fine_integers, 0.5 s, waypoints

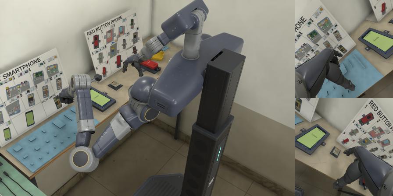R 405 -115 124, 0 0 -100, 100 0 0, 96, tips 15 -12 123, 24 105 125, 7 106 126, -10 40 67, -22 39 60. L 457 249 121, 0 0 -100, -98 17 0, 72, tips 15 12 123, 15 -106 124, 6 -43 74, -10 -40 66, -22 -40 59. Base. Camera -434 918 1078, 45 -62 -64, -79 -61 4
40542,-11452,12394,22209,22192,35,9600,1527,-1215,12287,2362,10481,12463,654,10581,12570,-984,4023,6652,-2165,3947,5974,45679,24939,12054,-20173,24073,-14,7167,1547,1206,12307,1546,-10579,12369,614,-4343,7421,-978,-4017,6571,-2169,-3961,5933,0,0,0

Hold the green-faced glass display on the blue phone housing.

done
